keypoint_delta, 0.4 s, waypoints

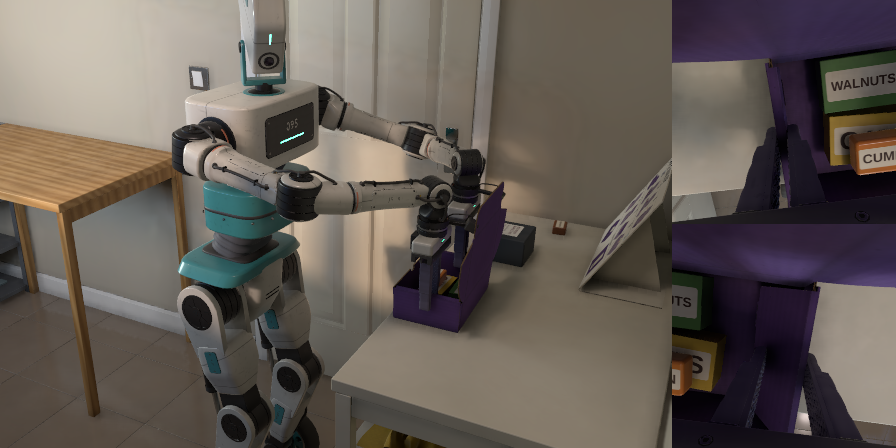R 210 798 1450, 0 100 -1, -45 0 -89, 37. L 311 795 1647, 0 100 0, -45 0 -90, 9. Base. Camera 1694, 0 39 92, 100 0 0

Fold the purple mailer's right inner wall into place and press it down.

R498516496493500484511500518 L500509500504500508496500492 B500500500
